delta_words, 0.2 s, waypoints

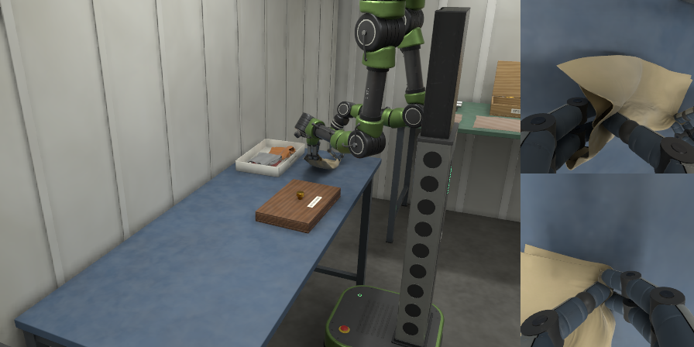R 364 799 2165, 17 98 -3, 96 -17 -23, 0, tips 0 -6 146, 12 4 148, -12 4 147. L 238 744 2031, 14 94 31, 38 -34 86, 0, tips 0 4 142, 12 -7 146, -12 -7 145. Base. Camera 1690, 0 38 93, 100 1 0

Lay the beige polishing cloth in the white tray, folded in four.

R right 2 down 1 tipright 1t500519490i500485492m500486493 L right 0t500487493i500514493m500512494 B500500500
